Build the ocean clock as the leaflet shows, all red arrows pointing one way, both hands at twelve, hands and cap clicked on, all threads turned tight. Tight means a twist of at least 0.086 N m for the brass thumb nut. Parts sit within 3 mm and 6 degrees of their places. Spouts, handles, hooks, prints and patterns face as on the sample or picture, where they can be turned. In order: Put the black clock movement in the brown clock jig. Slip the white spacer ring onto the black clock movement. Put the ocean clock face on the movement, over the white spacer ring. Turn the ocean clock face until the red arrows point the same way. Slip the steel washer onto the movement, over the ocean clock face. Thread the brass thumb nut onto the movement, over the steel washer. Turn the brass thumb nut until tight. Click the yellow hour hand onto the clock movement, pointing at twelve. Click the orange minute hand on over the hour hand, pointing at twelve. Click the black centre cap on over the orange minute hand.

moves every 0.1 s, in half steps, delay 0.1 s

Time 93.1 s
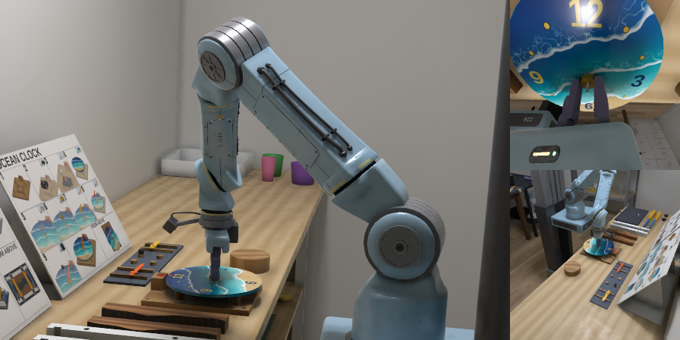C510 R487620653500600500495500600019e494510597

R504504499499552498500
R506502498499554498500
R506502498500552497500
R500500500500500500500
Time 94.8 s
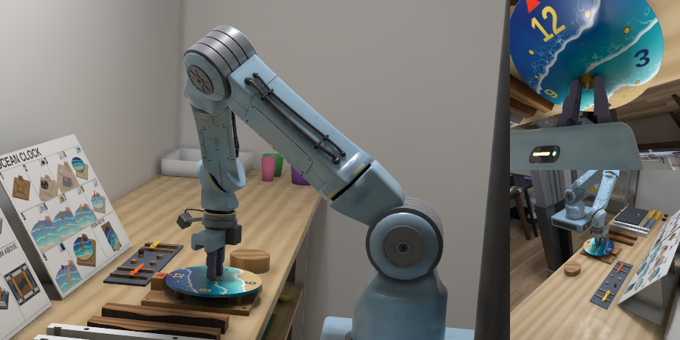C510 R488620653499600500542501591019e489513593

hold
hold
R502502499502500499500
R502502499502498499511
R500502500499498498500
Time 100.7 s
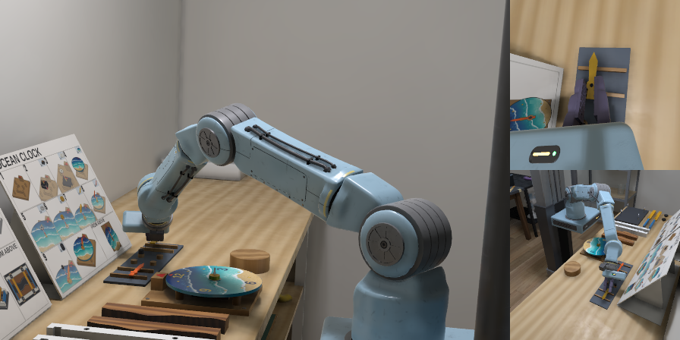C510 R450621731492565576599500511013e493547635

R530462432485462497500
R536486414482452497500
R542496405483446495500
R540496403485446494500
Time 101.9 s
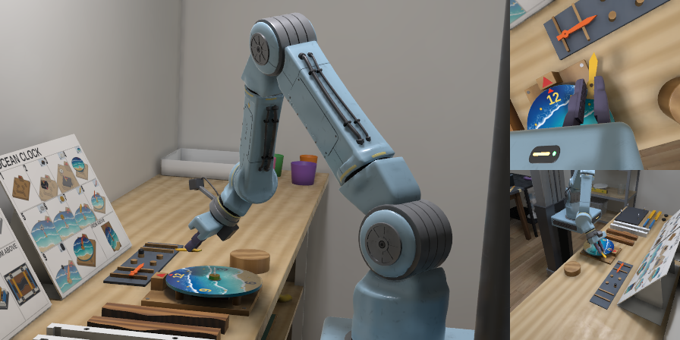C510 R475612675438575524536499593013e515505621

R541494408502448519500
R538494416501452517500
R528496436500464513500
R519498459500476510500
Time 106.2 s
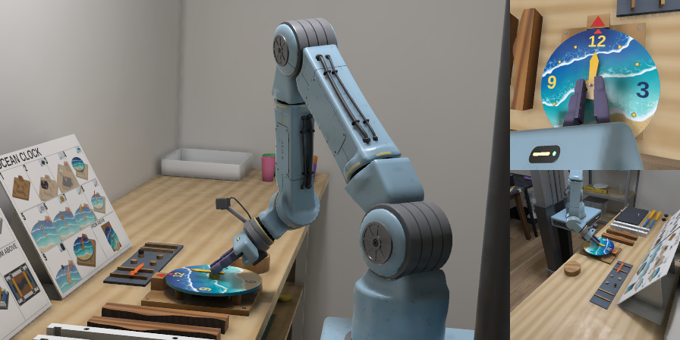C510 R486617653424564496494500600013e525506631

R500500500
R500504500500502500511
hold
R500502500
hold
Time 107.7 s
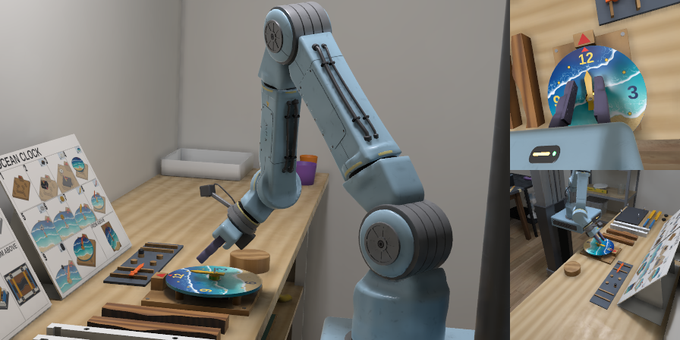C510 R480612657435575511519502598027e521500619

R461510521491548476500
R460510524492548481500
R460510524490548485500
R462508523492548491500e484510500
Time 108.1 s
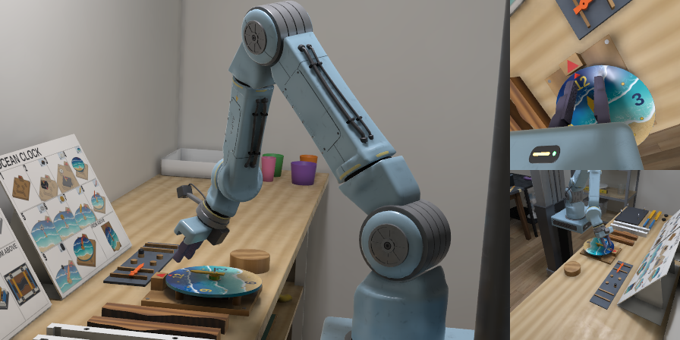C510 R471614662454585525553503585027e512500610

R462506523498550494500e487512506
R462508520500550497500e477516500
R463508522502550499500
R462506520506548501500
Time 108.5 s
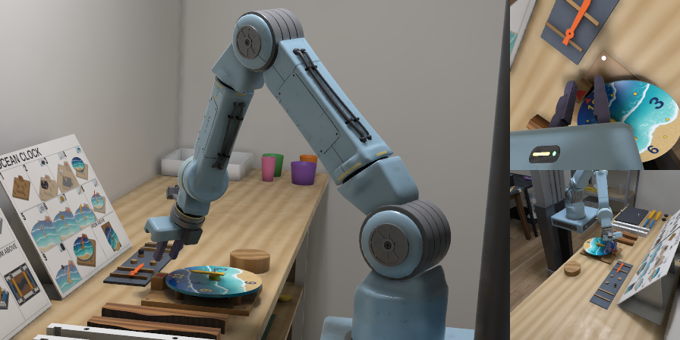C510 R463615666469587538580503559027e508503611

R462506520511548504500e429536447
R464506519517548505500
R465506520520548502500
R464504516521544501500
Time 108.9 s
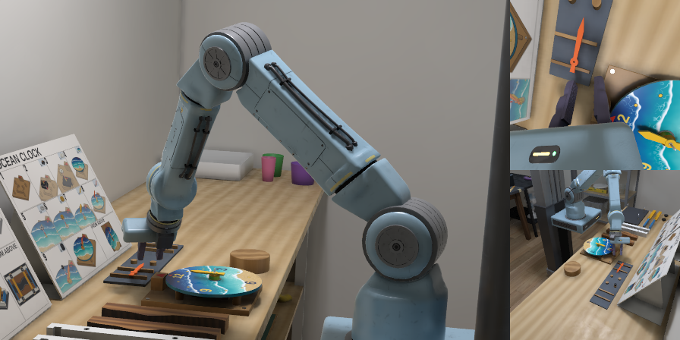C510 R455617671484583553596502527027e495510602

R470504514521540501500
R478504510517530499500
R486502508512520498500
R494500505
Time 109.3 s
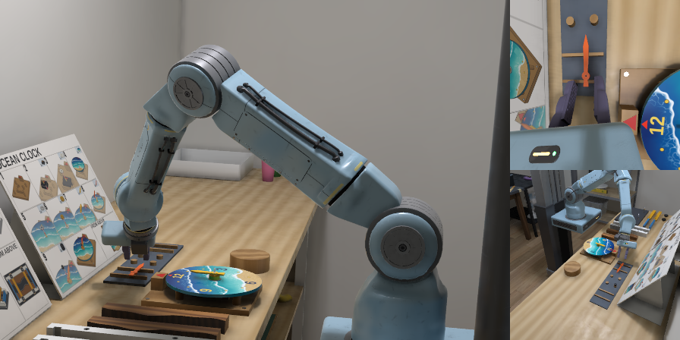C510 R449618673499575566600500501027e483521593

hold
hold
hold
R497510505500500500497
R494520512
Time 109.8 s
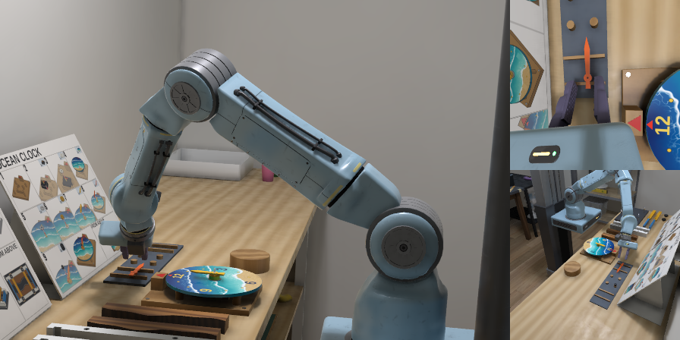C510 R448618673501574567600500499027e482522592

R491528515
R490530516
R493528511
R495520504
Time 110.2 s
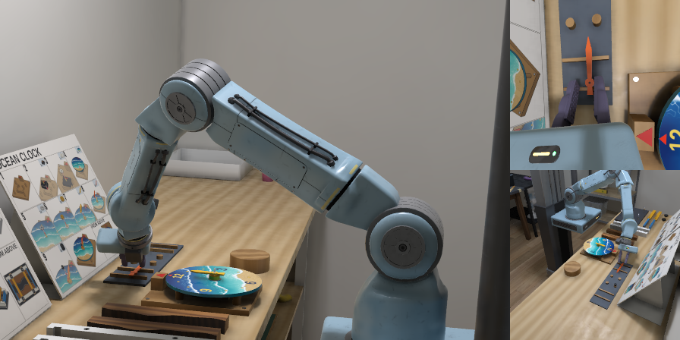C510 R446623676501574567600500499024e479528594

R497510500
hold
hold
hold
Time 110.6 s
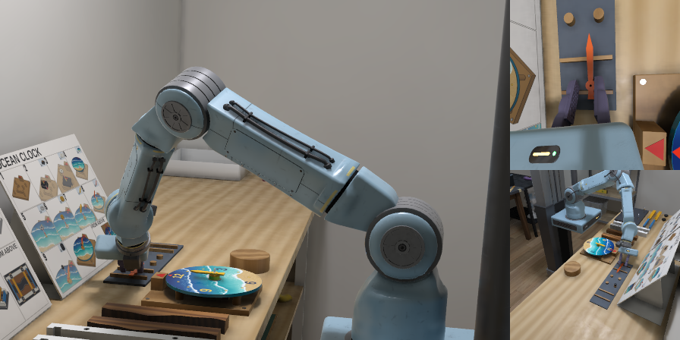C510 R446626677501574567600500499024e478530595

R500500500500500500476
hold
hold
hold
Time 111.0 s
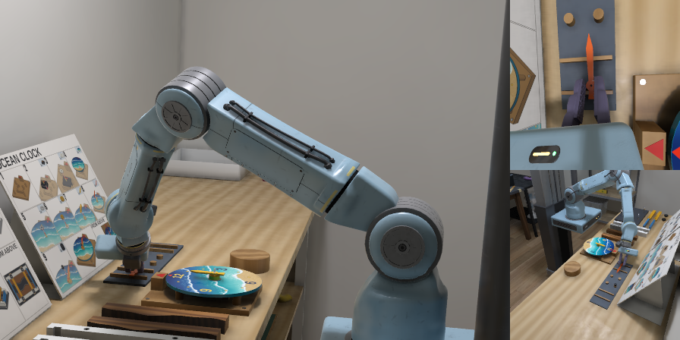C510 R446626677501574567600500499014e478530595

hold
hold
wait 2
R500484500
R502468499499498498500
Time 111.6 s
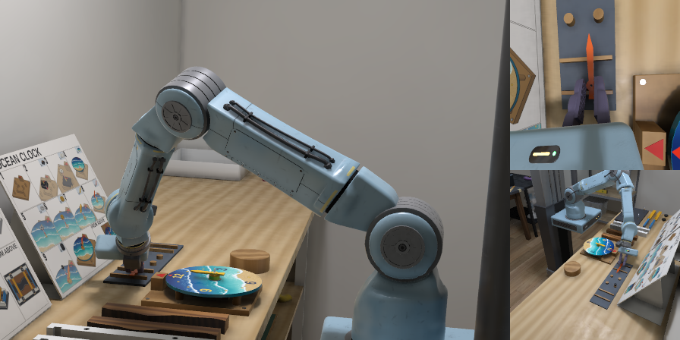C510 R446626677501574567600500499013e478530595

R512454493492486499500
R526452487483472498500
R536466481476460499500
R542486476473452496500
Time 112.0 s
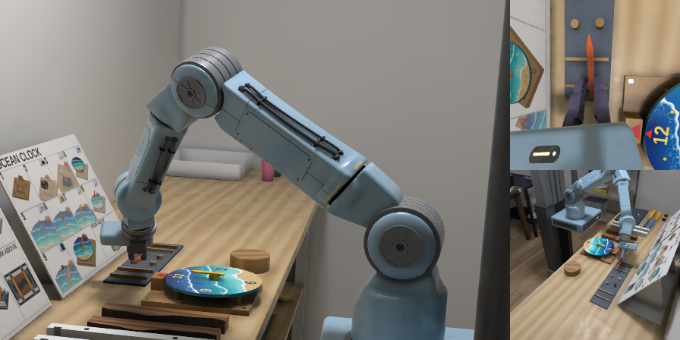C510 R448617675495578562600499509013e486519598

R546496474475450494500
R546496474479448493500e596456575
R547496472484446493500e593466569
R546496471488446494500e593472561
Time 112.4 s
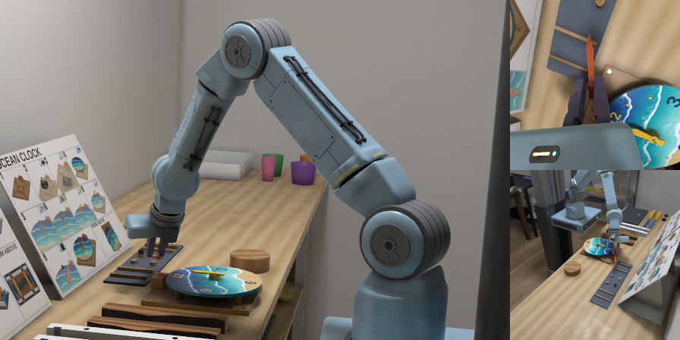C510 R458615670479588543589499545013e506506613

R547496470493446498500e583476546
R546496471498448501500e569480529
R546496471503448507500e547480508
R547498470506448511500e525480490
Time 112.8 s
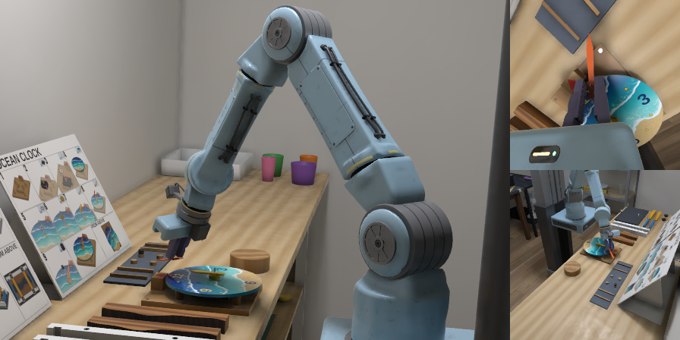C510 R468614664468590528565500576013e522501622

R548496467507446515500
R546496468506448521500
R546496471506452526500
R543496473506454526500
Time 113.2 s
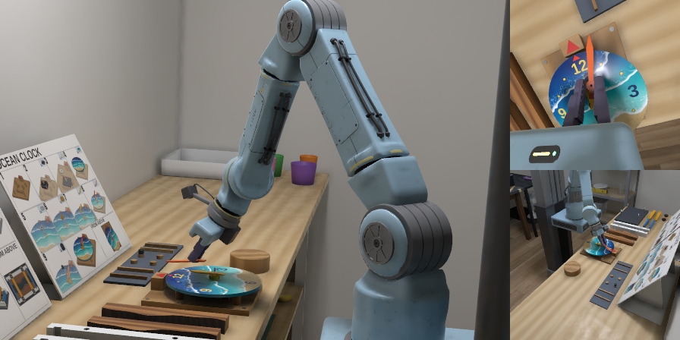C510 R479613657449584516530500595013e528497620

R533496481503464520500
R521498488500478513500
R509500492498488507500
R503500497500496503500
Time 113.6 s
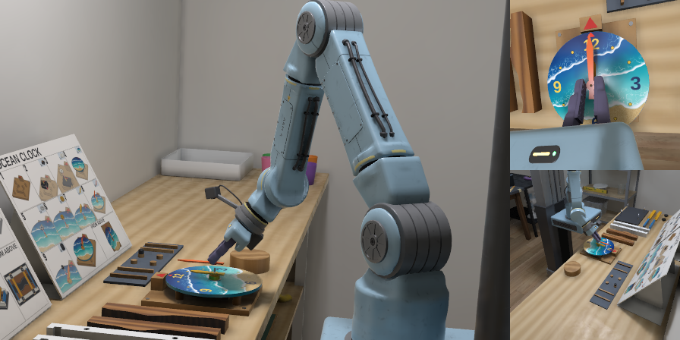C510 R486612653434575503504500600013e536498626

hold
R498500501
hold
hold
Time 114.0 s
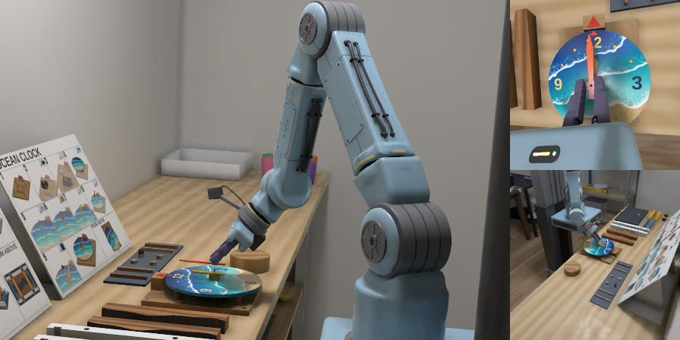C510 R486612653433574502502500600013e536498627

R500502500
R500506500500502500500
R500508500500504500500
R500508500
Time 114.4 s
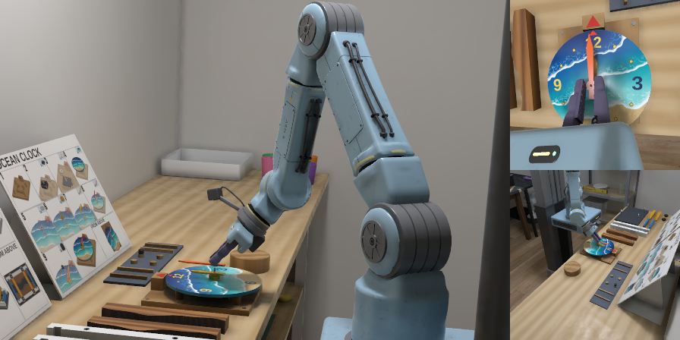C510 R486613653433574502503500600013e536498627

R500508500
R500508500
R500508500
R500508500
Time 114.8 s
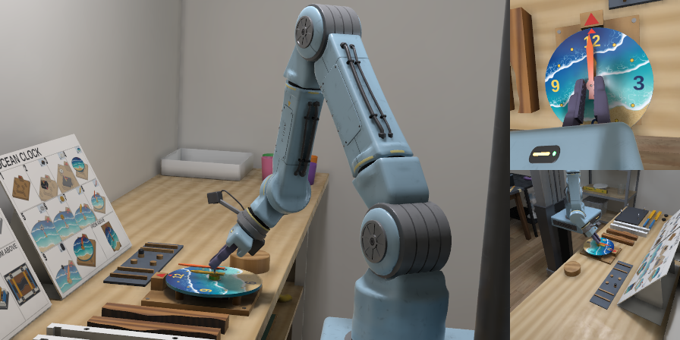C510 R486615653433574503504500600013e535499628

R500510500
R500508500
R500500500
hold
hold
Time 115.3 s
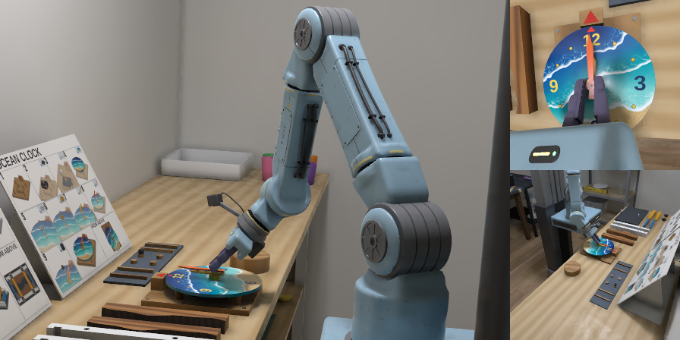C510 R486616653433574503504500600013e534500629

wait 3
R500506500
R500510500
R500516500
R500520500
hold
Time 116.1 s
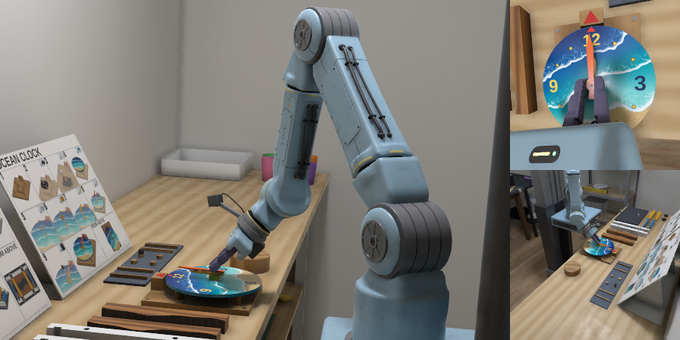C510 R486616653432574503504500600013e534501629

hold
R500518500
hold
hold
hold
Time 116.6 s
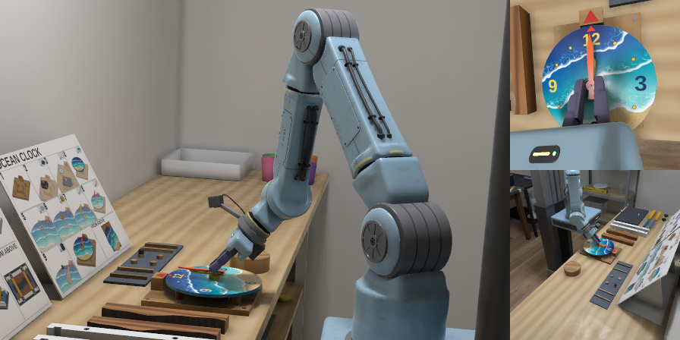C510 R486616653432573503504500600013e534501630

R500510500
R500504500
R500500500
R500496500
R500494500
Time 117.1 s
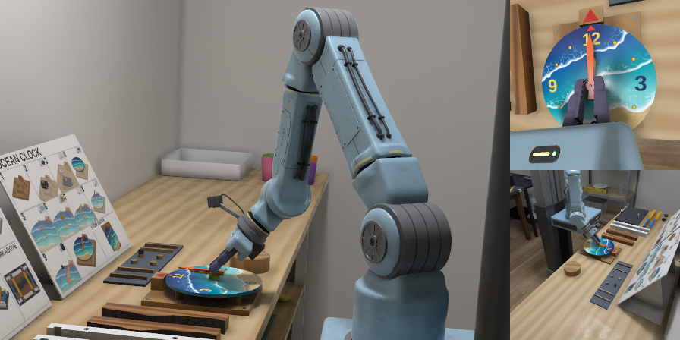C510 R486616653433574503504500600013e534501629

hold
hold
hold
R500502500
R500504500500500500510
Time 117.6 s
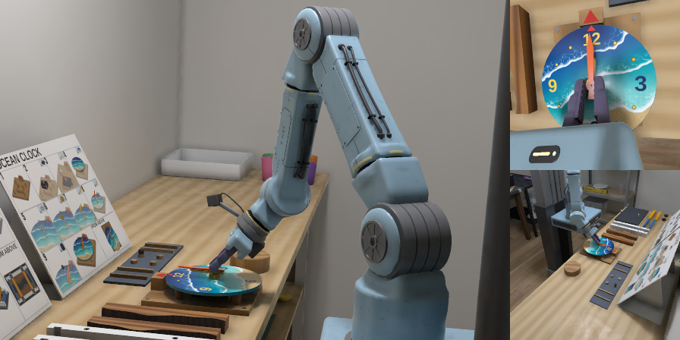C510 R486616653433574503504500600013e534500629

hold
R501500502
hold
hold
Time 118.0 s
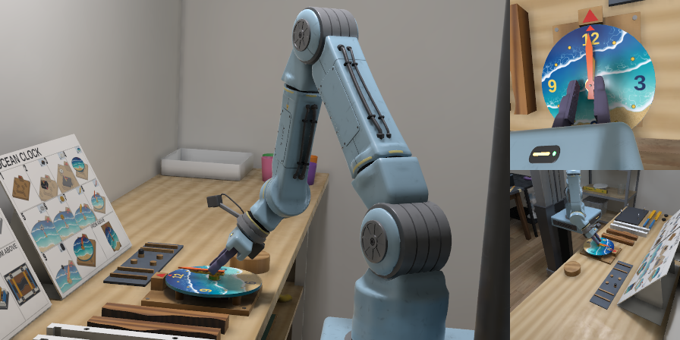C510 R486616653433574503504500600024e534501629

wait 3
R498486504
R493472513500502500500
R477472539501508504500
R459484567501514507500
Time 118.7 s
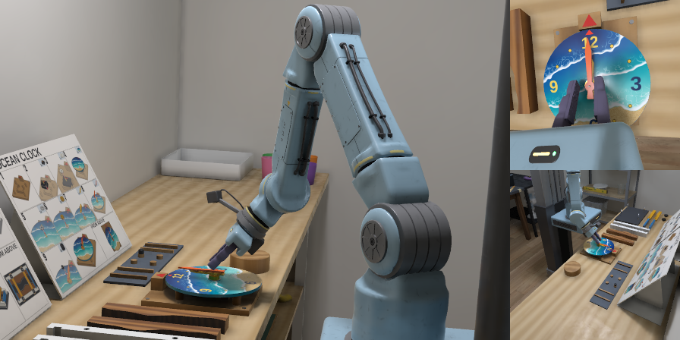C510 R486613654433574504505500600024e535499627

R445498588501518507500
R440508594502520506500
R440512597503520507500e472544535
R440512597502520509500e473548537
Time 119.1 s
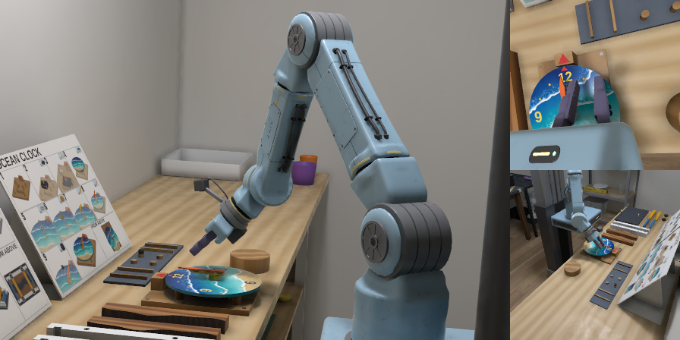C510 R475612671431571512517499599024e530504631

R439512600502522509500e469550535
R437512597503522507500e467554532
R440512597505520509500
R442512598505520509500
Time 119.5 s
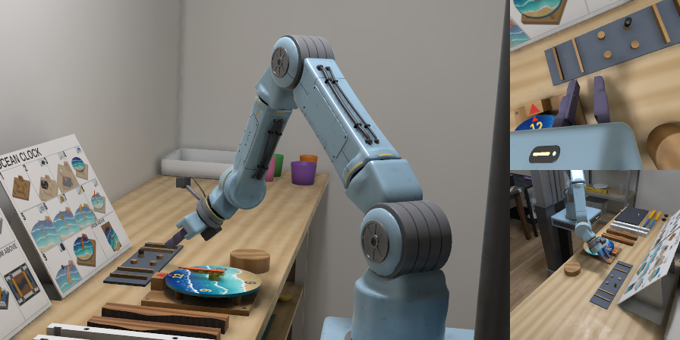C510 R461614692429566524532499595024e524515639

R444512593503520507500
R447510584502518506500
R462508564502514506500
R475504543501510504500
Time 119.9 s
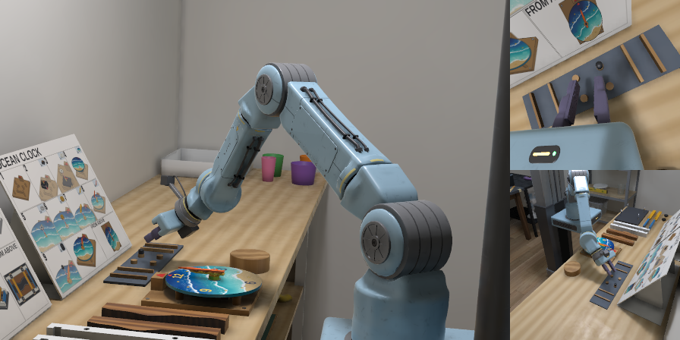C510 R449616712430562535545500589024e518528645

R489502522
hold
hold
hold
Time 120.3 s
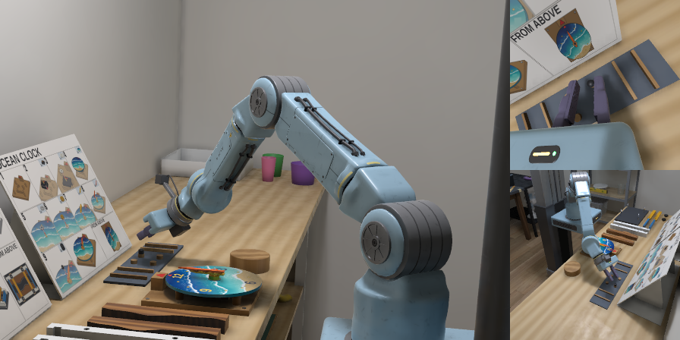C510 R446617717430560538548500587024e516532647

R493510501
R487522500
R486530498
R489528499
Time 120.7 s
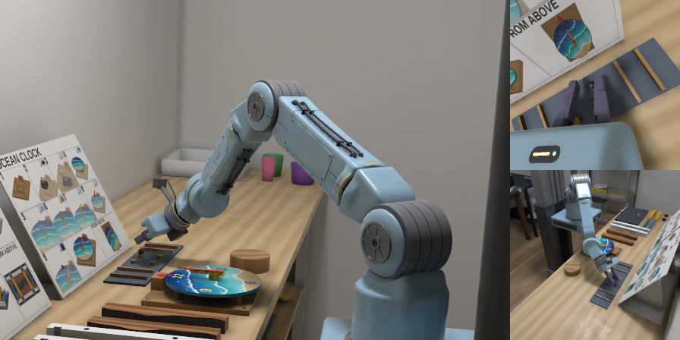C510 R444620717430560538548500588024e515535647

R493526498
R497520500
R500512500
hold
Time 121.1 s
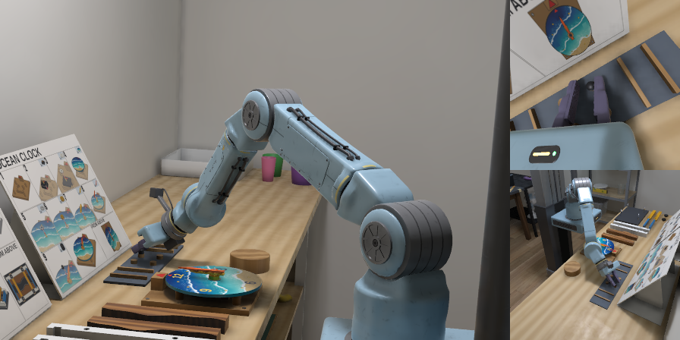C510 R443625717430560538548500587024e513539648

hold
hold
R500500500500502500476
hold
hold
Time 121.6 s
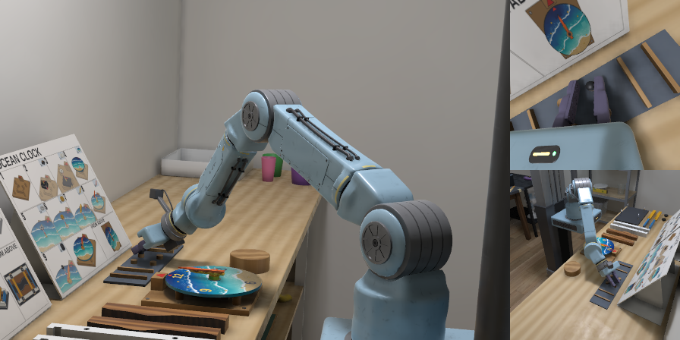C510 R443625717430560539549500587021e512539648

hold
hold
hold
hold
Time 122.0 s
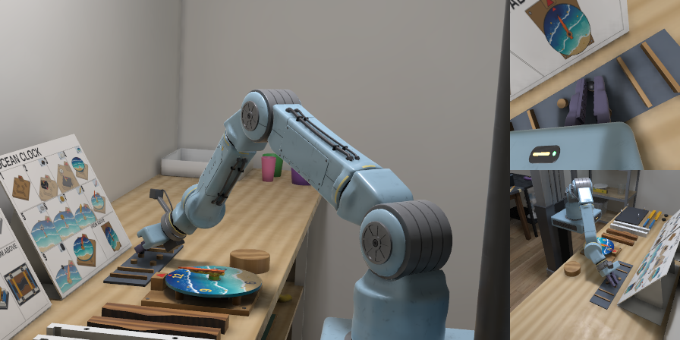C510 R443625717430560539549500587011e512539648

hold
R500484500
R502468496500498500500
R514454479500496500500
R527452460500494500500
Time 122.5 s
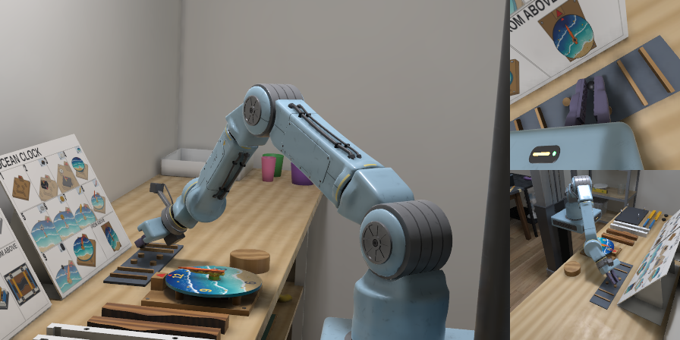C510 R443621716430560538548500588011e513536647

R542464438500490500500
R554484421500488500500
R560494411500486500500
R558496410500486500500
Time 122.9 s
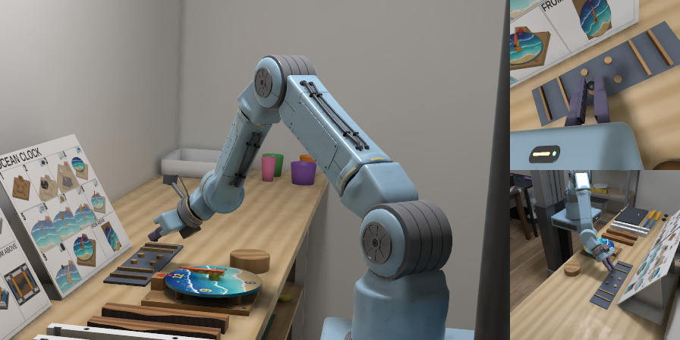C510 R453614702427560533542500591011e518523641

R560496411500486500500e532454479
R560496411500486500500
R560494411500486500500
R558496410499484498500
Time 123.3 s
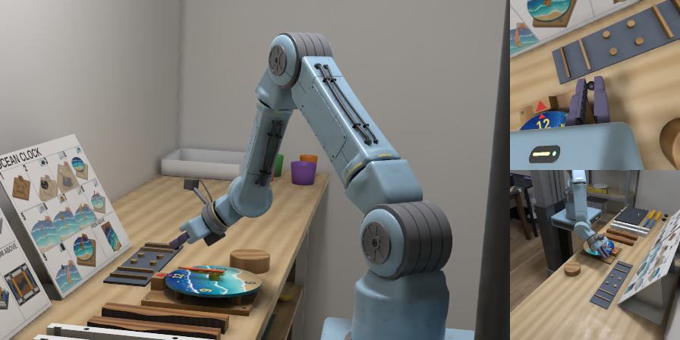C510 R466613683424560526532500595011e524512636

R560496411497484500500
R560496411498486501500
R556496417500486500500
R550496424500488500500
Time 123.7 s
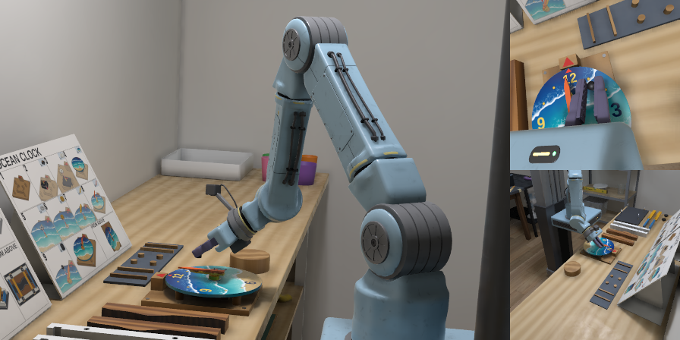C510 R479612663422560518522500598011e530505631

R537498444500490500500
R522498464
R512500483
hold
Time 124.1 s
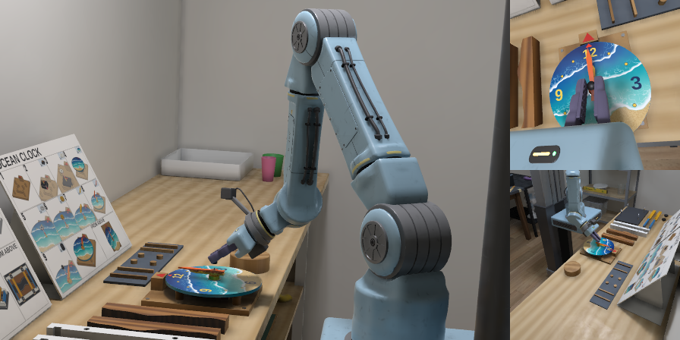C510 R486611653421560513517500599011e533501629

R500502500500498500500
hold
hold
hold
R498504501
